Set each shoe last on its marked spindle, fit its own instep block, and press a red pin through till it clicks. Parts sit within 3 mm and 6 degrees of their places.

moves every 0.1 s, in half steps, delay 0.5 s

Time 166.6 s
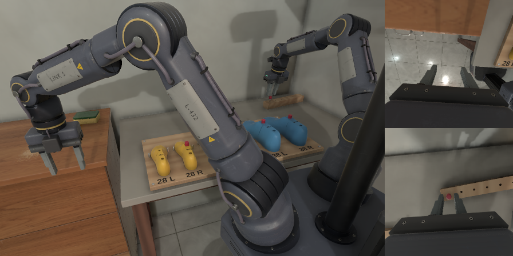C529 R599608527494598520595500530025e626524445 L416596366500600500596500530060e487511347

hold
hold
R500498500
hold
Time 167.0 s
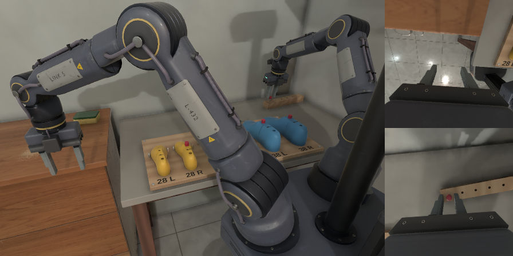C529 R599611527494598520595500530025e625525446 L416596366500600500596500530060e487511347

R500500498500502502475
hold
R502498498500500500500
R502498500
hold
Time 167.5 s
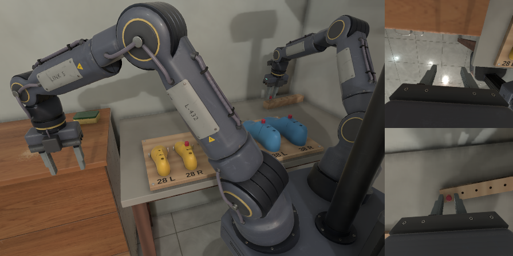C529 R599612527494598520595500530025e625525446 L416596366500600500596500530060e487511347

hold
R502498498
R502490498
R502478498
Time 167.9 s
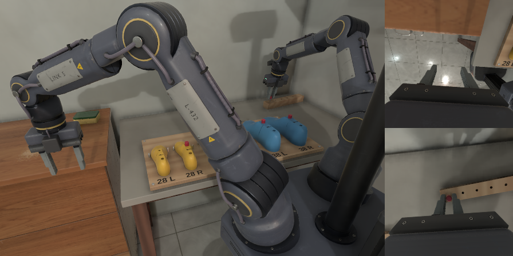C529 R599612527494598520595500530013e626526446 L416596366500600500596500530060e487511347

R500458498
R498440498
R491432489
R479436477
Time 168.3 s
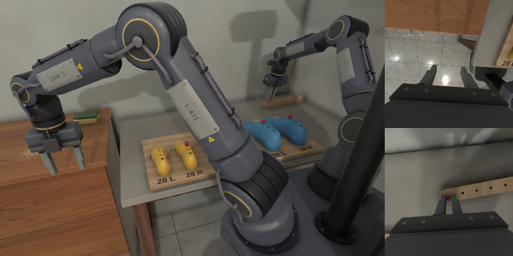C529 R599612527494598520595500530013e625526446 L416596366500600500596500530060e487511347

R460454459
R441472444
R424486429
R417494421
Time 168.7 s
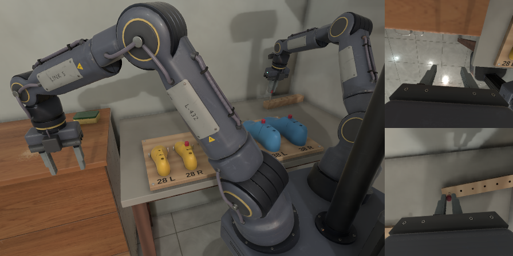C529 R599602527494598520595500530013e626523444 L416596366500600500596500530060e487511347

R411498414
R413500414
R415500417
R415500419
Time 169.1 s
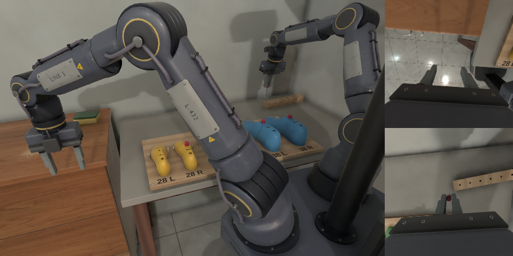C529 R589593517494598520595500530013e624517437 L416596366500600500596500530060e487511347

R413498418
R415498419
R415500417
R413498414
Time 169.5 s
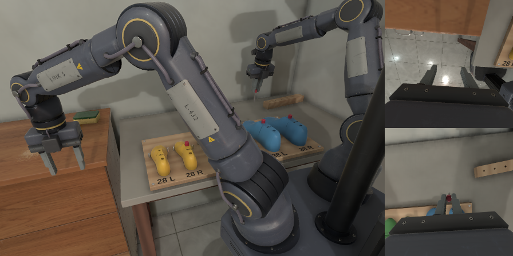C529 R569593499494598520595500530013e620511430 L416596366500600500596500530060e487511347

R413498414
R413498416
R415498419
R413500416
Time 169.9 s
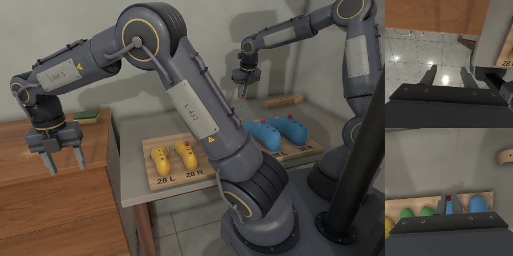C529 R550593481494598520595500530013e613509425 L416596366500600500596500530060e487511347

R417500419
R415498417
R415498419
R415498419
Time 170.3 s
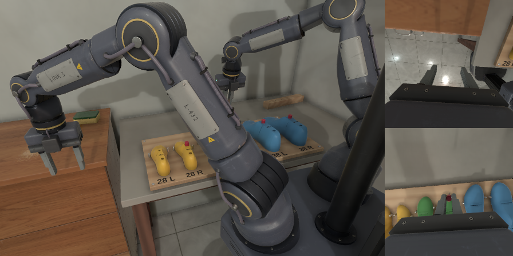C529 R531593463494598520595500530013e602509420 L416596366500600500596500530060e487511347

R415498417
R415498419
R415500419
R415500417
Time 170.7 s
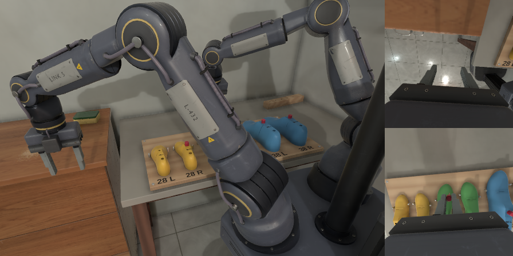C529 R512593445494598520595500530013e589511415 L415596366500600500596500530060e487511347

R419498421
R422498425
R438500438
R457500457
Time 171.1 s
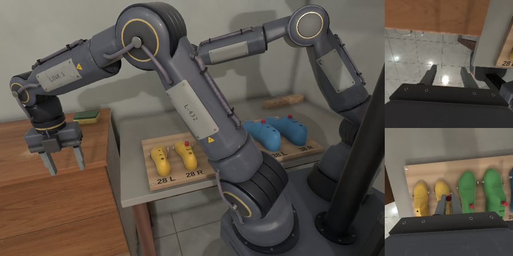C529 R492593427494598520596500530013e574516407 L416596366500600500596500530060e487511347

R475498476
R491500489
hold
hold
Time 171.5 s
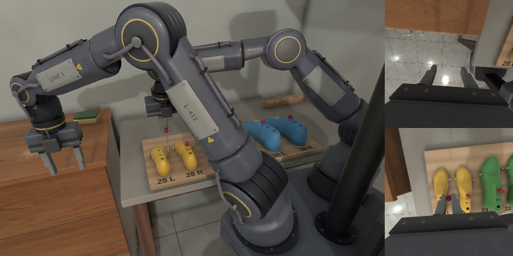C529 R475593410495598520595499530013e558528398 L415596366500600500596500530060e487511347

hold
hold
hold
R504498500
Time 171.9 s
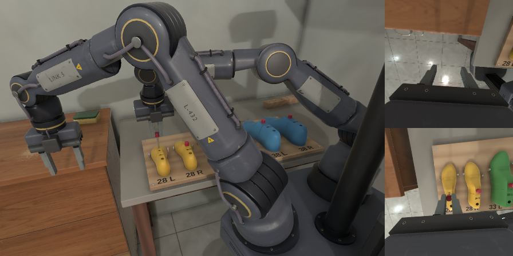C529 R469593406494598520595500530013e552535393 L416596366501600500596500530060e487511347

R506498500
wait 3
R502502496
R500506496
R500508496
